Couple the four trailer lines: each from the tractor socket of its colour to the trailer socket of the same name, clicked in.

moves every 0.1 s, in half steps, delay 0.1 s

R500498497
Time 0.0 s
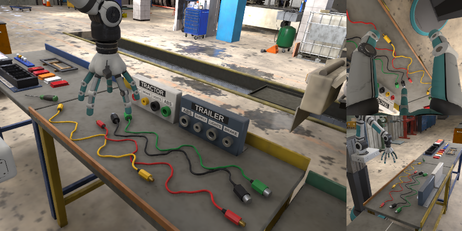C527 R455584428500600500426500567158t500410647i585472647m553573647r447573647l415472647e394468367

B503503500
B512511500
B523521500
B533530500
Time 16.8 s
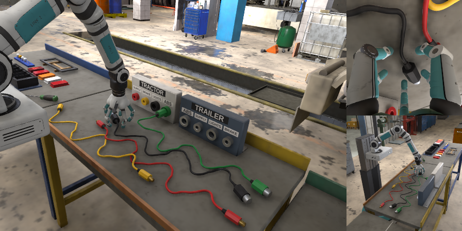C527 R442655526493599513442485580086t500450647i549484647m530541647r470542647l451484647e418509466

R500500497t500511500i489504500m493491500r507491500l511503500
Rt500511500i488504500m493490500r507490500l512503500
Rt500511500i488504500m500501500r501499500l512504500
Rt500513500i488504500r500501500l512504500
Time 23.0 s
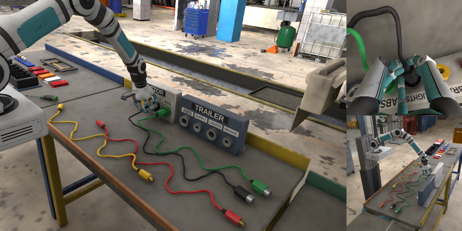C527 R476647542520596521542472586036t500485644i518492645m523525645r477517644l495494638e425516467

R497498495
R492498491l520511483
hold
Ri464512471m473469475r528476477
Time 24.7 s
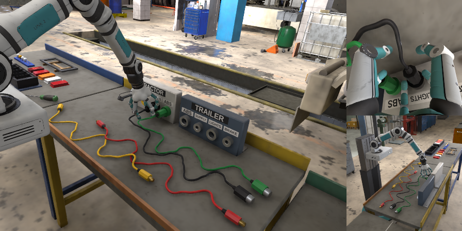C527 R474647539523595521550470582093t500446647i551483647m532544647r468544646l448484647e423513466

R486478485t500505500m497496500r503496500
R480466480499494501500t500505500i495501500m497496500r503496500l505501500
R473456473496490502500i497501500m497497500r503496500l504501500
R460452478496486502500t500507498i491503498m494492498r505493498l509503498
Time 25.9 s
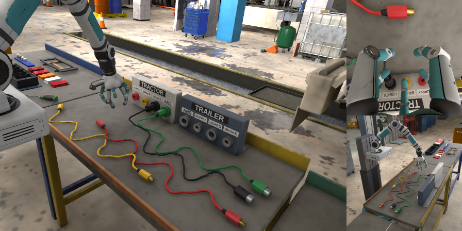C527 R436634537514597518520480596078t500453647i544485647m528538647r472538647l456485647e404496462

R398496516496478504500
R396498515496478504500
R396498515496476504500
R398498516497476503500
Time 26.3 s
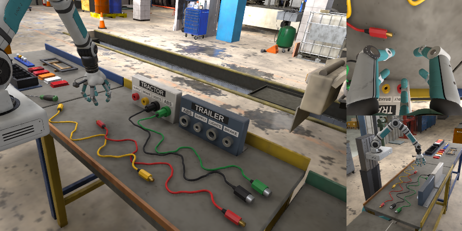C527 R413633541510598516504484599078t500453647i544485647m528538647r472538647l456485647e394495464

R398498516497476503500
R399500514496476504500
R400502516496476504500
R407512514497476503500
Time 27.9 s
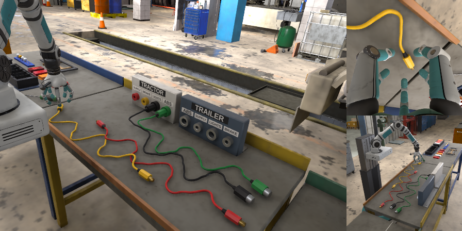C527 R362644549497599512461488591078t500453647i544485647m528538647r472538647l456485647e373506473

R501542501
R501538499
R500532497t500502500i498501500m499498500r501498500l502501500
R500522497t500506500i495502500m497496500r504495500l505502500
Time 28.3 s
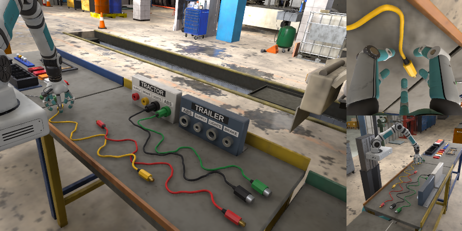C527 R362653550497599512460488591078t500453647i544485647m528538647r472538647l456485647e372512477

R501516496t500509500i492503500m495493500r505492500l508503500
Rt500511500i490503500m494491500r506491500l510503500
R500500497t500511500i489504500m493491500r507491500l511504500
Rt500511500i489504500m493490500r507491500l511504500
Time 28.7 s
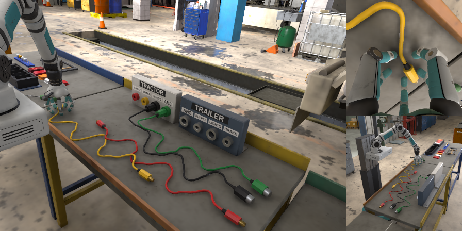C527 R362657550497599512460488591062t500462647i537488647m523532647r477531647l463488647e372515478

Rt500511500i488504500m499500500r507490500l512504500
Rt500511500i488504500m501501499r508490499l512504500
Rt500512500i488504500r509488499l512504500
Rt500509499i489503499r510487498l511503499
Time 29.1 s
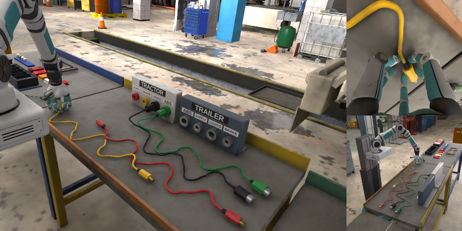C527 R362657550497599512460488591044t500475647i524492647m521528647r482523649l476492647e372515478

Rt500508496i488504494m490488496r511486492l511503494
Rt500519488i473509482m480474487r521473480l524508484
Rt500529480i461513468m473465474r529463465l532511472
R501496496t500530479i459513465m473465471r530464463l530510473
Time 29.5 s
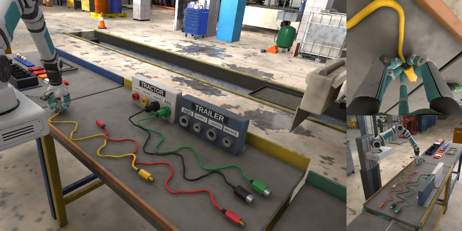C527 R362657550497599512460488591034t500482646i520494647m519524646r483519649l490496643e372515478

R501490496i459512466m473466472r529466465l527511475
R501480499t500526481
R500470500t500522486i465510474m477471479r526472473l522509482
R500462497t500519489i468509479m479475483r523475478l518508486
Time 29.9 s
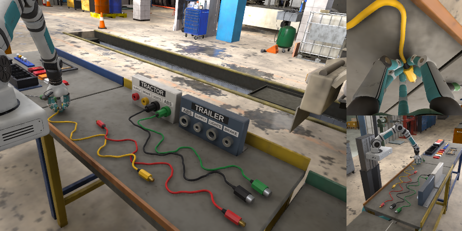C527 R362655550497599512460488591029t500485645i520495647m519523646r484515648l492496642e372514478

R500458497t500520487i467509477m478473481r525473476l520509484
R501462499t500523484i463511472m476470477r527471471l523510480
R500470497t500526481i460512468m474467473r529468467l526511476
R500482497i459512466m474466471r529467465l527511474
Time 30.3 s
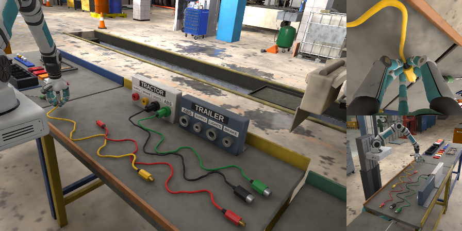C527 R362648550497599512460488591029t500485645i520495647m519523646r483515648l492495642e373509475

Rt500526481l527511475
hold
hold
R515482498500506500500
R534468495500510500500r529468466
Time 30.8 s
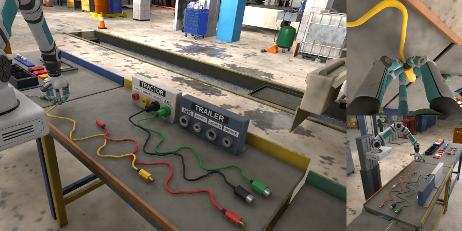C527 R362646550497599512460488591028t500485645i520495647m518523646r483514647l492495642e373508474

R555460493500516500500
R570460490500522500500
R586468491499524499500
R597480490499524499500
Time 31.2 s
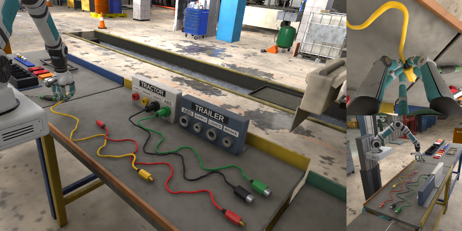C527 R373639549499599512471488595028t500485645i520495647m518523646r484514647l492495642e378502471

R603492490499526499500
R604496488500526500500
R603498490501526499500
R603498490500526497500
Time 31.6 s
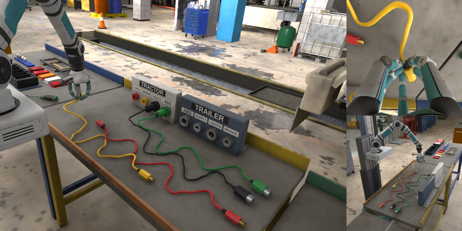C527 R395636548501599511489489599027t500485645i520495647m518523646r483513647l492495642e388501470

R603498490500526497500
R604498488501524499500
R604498488501524499500
R604498488501526499500
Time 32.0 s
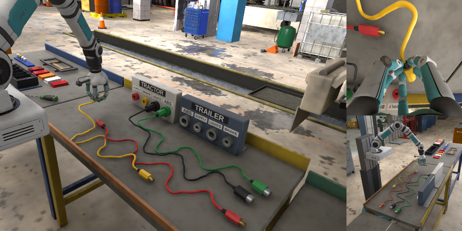C527 R418637546504599511509488599027t500485645i520496647m518523646r483513647l492495642e399502469

R603498490501526499500
R599500491501526499500
R589510496501524499500
R575520503503524497500
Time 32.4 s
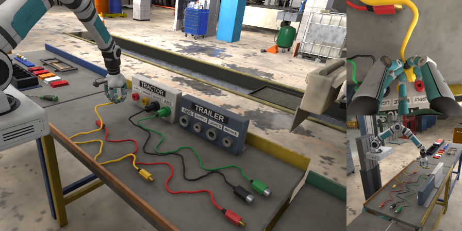C527 R441637545507599511528488595027t500485645i520496647m518523646r483513647l492495642e409505468

R554530511503520497500
R536532516501516499500
R522526517501510499500
R515514510
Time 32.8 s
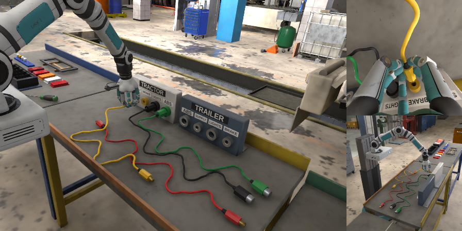C527 R453643547509599510542487590027t500485645i520496647m518523646r484512647l492495642e415514471

R507504504
hold
hold
hold
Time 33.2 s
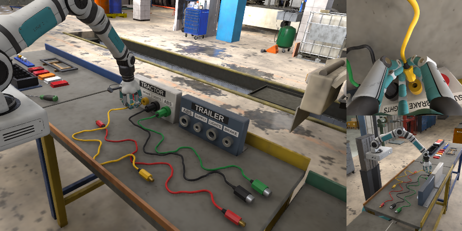C527 R455646549510599511543486589027t500485645i520496647m518523646r484512647l492495642e416517472

R504496501
R509496505
R512496511501498499500
R515498513
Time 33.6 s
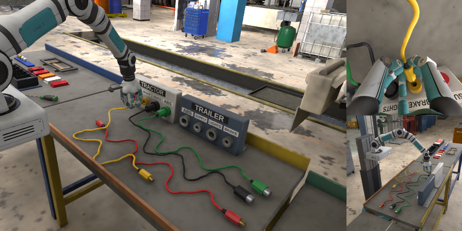C527 R457646551510599511543486589027t500485645i520496647m518523646r484512647l492495642e417518473

R516496515501498499500
R518496513
R515496513
R516496515
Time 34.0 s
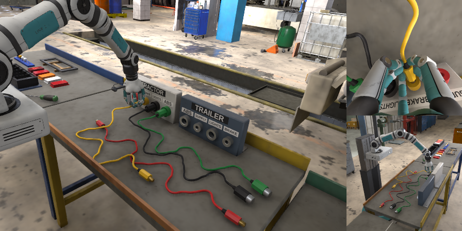C527 R460645554511599511542485590027t500485645i520495647m518523646r484512647l492495642e418521474

R521494519m474467472l527512475
R519496517
R520492520r528472468l527513475
R520490520
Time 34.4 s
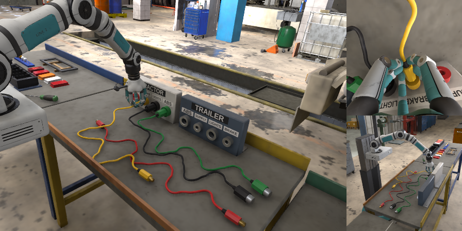C527 R462646556510599510541486590026t500483646i520493647m519520646r484510646l492493642e419525475

hold
hold
R507496507
R503496500
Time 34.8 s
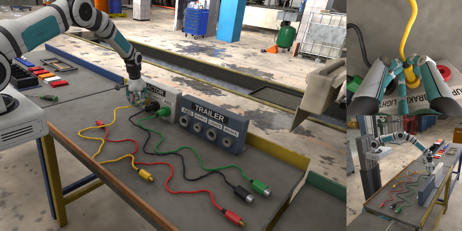C527 R462645557510599510542487590025t500483646i520493648m519520646r484509646l492493642e419526475

R500498497
R497498495
hold
hold
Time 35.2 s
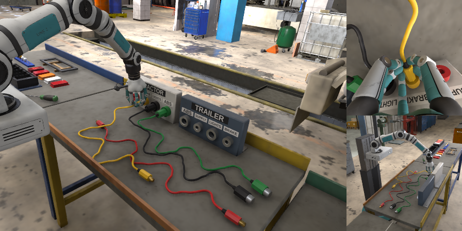C527 R462645556511599511542485590025t500484645i520494647m518521646r484510646l492494642e419524475

R501498499i460512467r527473469l526513475
R504498501t500514490i472508480m481478483r520483481l514509487
R503498500500504500500t500489499i500499495m496499496r503507496l487499501
R500498497500508500500t500476501i522492499m508515500r489525500l467493504
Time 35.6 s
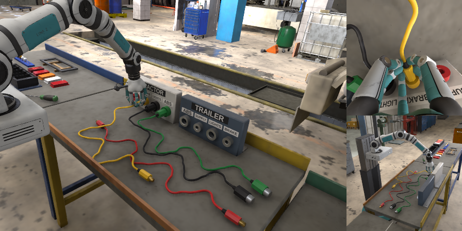C527 R462645557511599511542485590027t500483645i520494647m518521646r484511646l492494642e419524475

R495498493500512500500t500470502i526492500m510518501r488528501l462491505
R492494491501514499500t500476501i524492501m510519501r488529501l470492503
R491496489501512499500t500489500i511497500m505509501r493515500l487496501
R489498488500510500500t500498500i503499500m501502500r498503500
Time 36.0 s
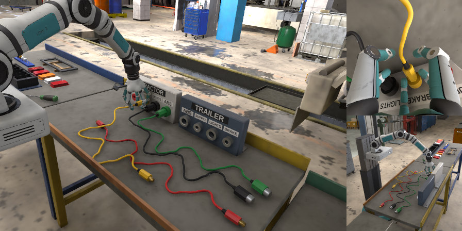C527 R461645556512599511549485586079t500453646i544485646m528539646r472539646l456486646e418523475

R491496486m499498500
R491492486r502497500l501500500
R491486486i499500500r501498500
R489482485
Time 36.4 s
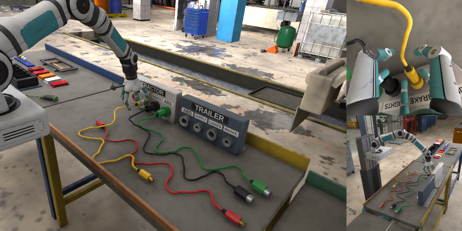C527 R459645553512599510552485584079t500453647i545485646m528539646r472539646l455485646e417521474

R486474482500492500500
R483468480499484501500
R482464478497478503500
R483464480496472502500
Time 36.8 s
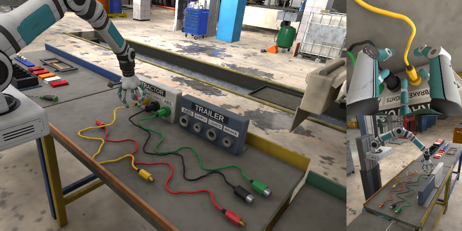C527 R456639550511599510545486588078t500453647i545485646m527538646r472538646l455485646e415514471

R485466478496466502500
R480472474496464502500
R477482466499464501500
R474492463499464501500
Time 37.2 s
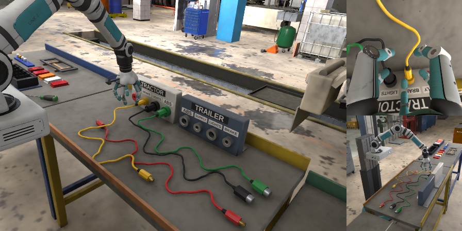C527 R452633545507599510522489597078t500453647i545485646m527538646r472538646l455485646e414507467

R472496459497464503500
R471498458496464502500
R469500456499464501500
R469502456499464501500
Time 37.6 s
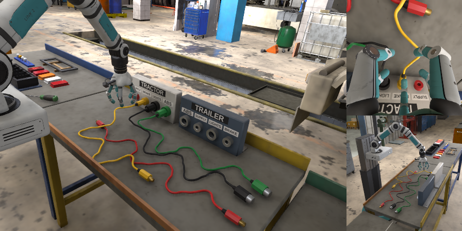C527 R446633538504599510498490600078t500453647i545485646m527538646r472538646l455485646e412501463

R471502458499464501500
R472504459499464501500
R474508463500464503500
R474512463500466503500
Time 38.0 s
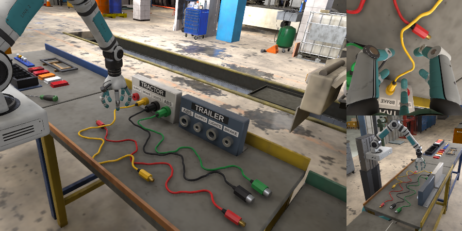C527 R439634528500600510468491594078t500453647i545485646m527538646r472538646l455485646e410496460

R477516466501466501500
R478518467501464501500
R478520467501464501500
R477520469501464501500
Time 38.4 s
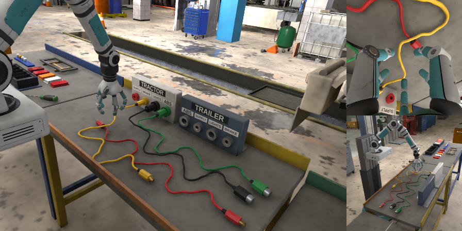C527 R434638521496599510444490582078t500453647i545485646m527538646r472538646l455485646e410495459

R478518470501466501500
R480516471501468501500
R484512475501474501500
R489508482501482501500
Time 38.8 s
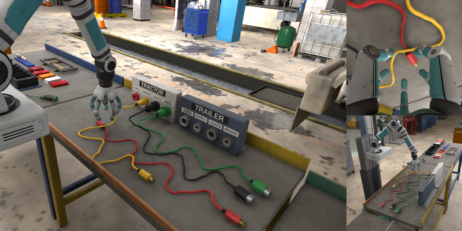C527 R429642515493599510426488566078t500453647i545485646m527538646r472538646l455485646e410495458

R495504490500490500500
hold
R500498497
hold
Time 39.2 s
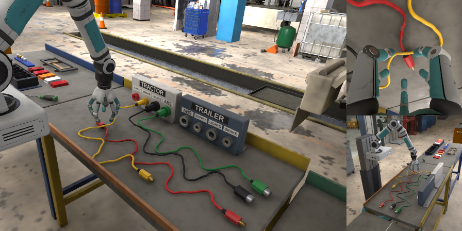C527 R428643514492599509421488561078t500453647i545485646m527538646r472538646l455485646e410495459

R499498499
R491500508501494501500
R483504517501488501500
R472506529501482499500
R465508536503476497500
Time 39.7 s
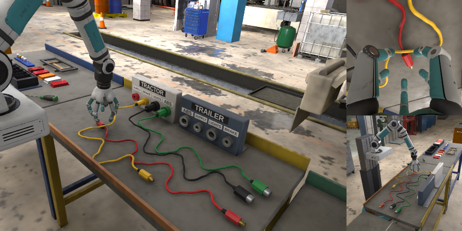C527 R426644516491599509419487557078t500453647i545485646m527538646r472538646l455485646e409496460

R467512535503478497500
R475520526501482499500
R485526516503488500500
R493534505
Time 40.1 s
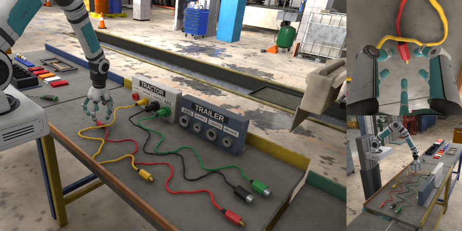C527 R419647524492599509411489544078t500453647i545485646m527538646r472538646l455485646e406500465

R499532499
R500530497500500500500
R500524497
R500516497
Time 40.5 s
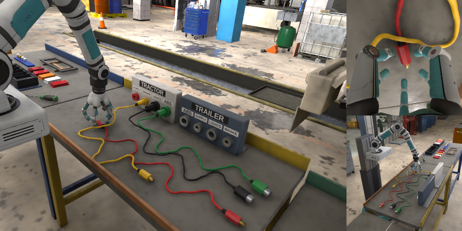C527 R418654524491599509410488541078t500453647i545485646m527538646r472538646l455485646e406505469

R506506490500506500500
R514500481500510500500
R522498472499514501500
R526498467499518501500
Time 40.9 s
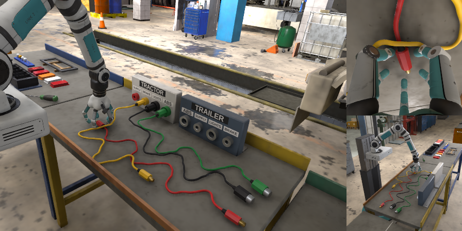C527 R420657523492599509411488545078t500453647i544486646m527538646r472538646l455485646e408506469

R525500466499518501500
R525500466499518501500i501500501
R522498472499516501500
R518498476499512501500
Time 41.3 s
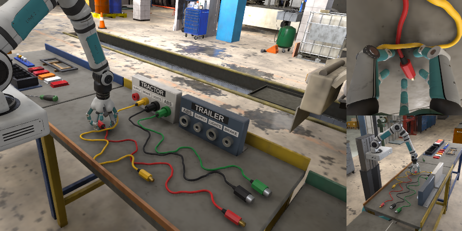C527 R425657516492599509418488556078t500454646i543486646m527538646r472538646l455485646e411505467

Ri502500500
R504500493
Ri503499500
hold
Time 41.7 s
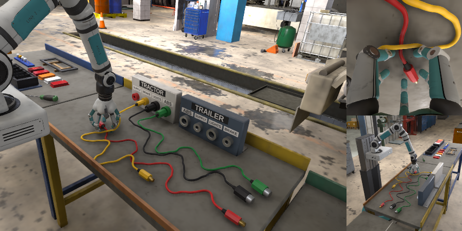C527 R428657514492599509421488560077t500454646i543486647m527538646r472538646l455486646e413504466

R498498496t500501500i499500500m500499500r501499500l502500500
R494498500t500504500i495502500m497496500r503496500l505501500
R490500505503500500500t500508500i492503500m495493500r505494500l508502500
R493500505t500510500i490503500m494491500r506492500l510503500
R497498500t500511500i489503500m493491500r507491500l511503500
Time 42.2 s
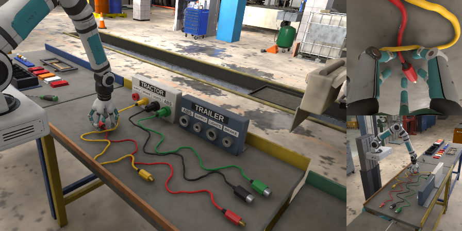C527 R427657515492599510421488560066t500460646i538488647m524534646r475534646l461488646e413504466

Rt500511500i489503500m493491500r506491500l511503500
Rt500511500i489503500m493491500r506491500l511503500
Rt500511500i488503500m501501500r507490500l511503500
Rt500512500i488504500r508490500l512504500
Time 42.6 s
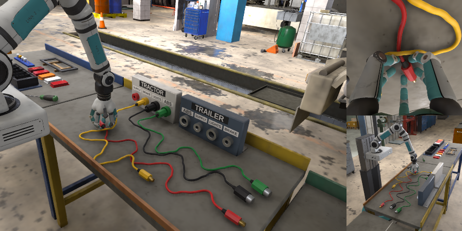C527 R427657515492599510421488560048t500471647i527491647m520527647r480527647l471491647e412504466

Rt500512500i488503500r510489499l512504500
Rt500500499i499500499r511486498l505502500
Rr509489497l505502500
Rr510487496l503501500
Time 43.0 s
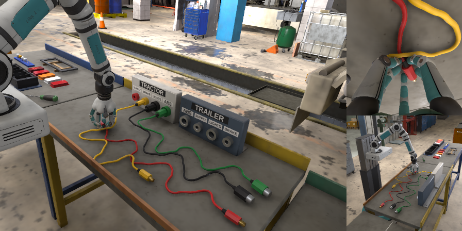C527 R427656515492599510421487560043t500477648i522494649m521529647r482523651l484495647e412504466

Rt500511496i486504494m494493497r512485491l509503495
Rt500523490i471510484m485480489r522473480l522507484
R498498493t500532481i460514470m477470478r529463465l532510471
R500492494t500532479i457514465m476468475r530462462l533510469
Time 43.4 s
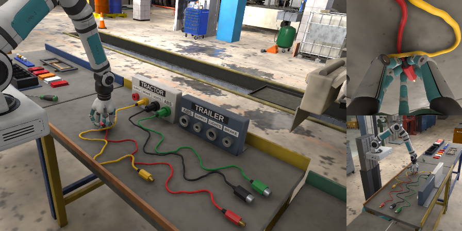C527 R427657515492599510421487560037t500479647i521493648m520526646r483520650l488497645e412504466

R500482497t500527482i460512469m479471479r529465467l530509474
R500472497t500520488i466509478m484478486r525472477l523507483
R500464497r525473477
R501460499i466509478
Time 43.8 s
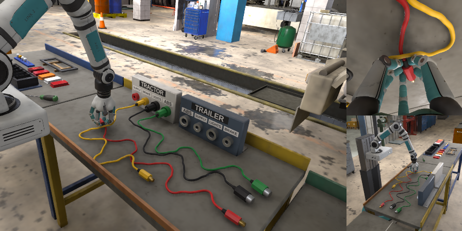C527 R427653515492599510421487560032t500483645i521495647m518525645r483517648l490497644e412502464

R500462497t500521487i464510476m483477484r526472475l524508481
R501468496t500523484i461511471m481474481r528469471l528509477
R500482497t500526482i458511467m479471478r529467467l530510473
R500494497t500527481i457512465m478470476r530466465l532510471
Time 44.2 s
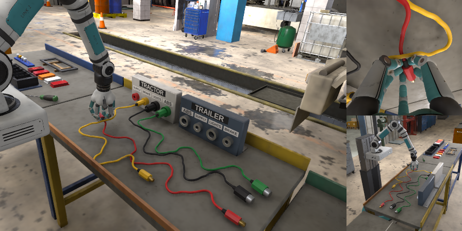C527 R427646515492599510421487560031t500483645i521495648m518525645r483516648l490497644e410497460

hold
hold
R502490504500508500500
R505480512497516500500
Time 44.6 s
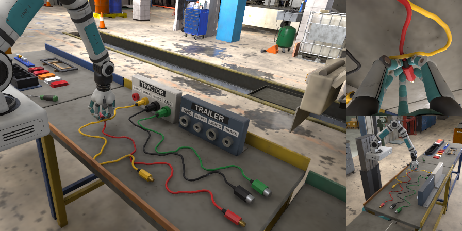C527 R427646515492599510422487561030t500484645i521496647m517525645r483516648l490496644e410497460

R507472522497522500500
R507466531499528499500
R508466536499534499500
R509470541499536499500
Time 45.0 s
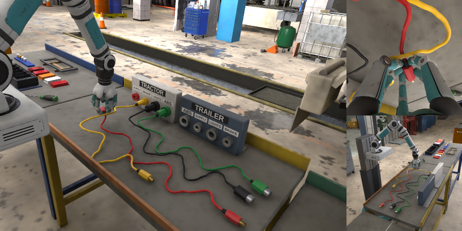C527 R428640521494599510434489574030t500484645i521496647m517525645r482515648l490496644e408495460

R511478545499536499500
R511486548499536499500
R513492549499536499500
R513496549500536500500
